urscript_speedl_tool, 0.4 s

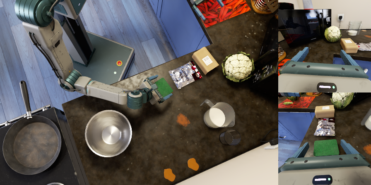R 121 1181 329, 67 57 48, 58 0 -82, 110. L 389 1126 725, 59 19 -79, -81 15 -57, 110. Camera 1243, 0 97 24, 100 0 0

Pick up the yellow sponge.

speedl(in_tool([-0.040, 0.003, 0.043, 0.00, 0.00, 0.00]), a=5) # right
rq_move(0) # right
speedl(in_tool([0.000, 0.000, 0.000, 0.00, 0.00, 0.00]), a=5) # left
rq_move(0) # left
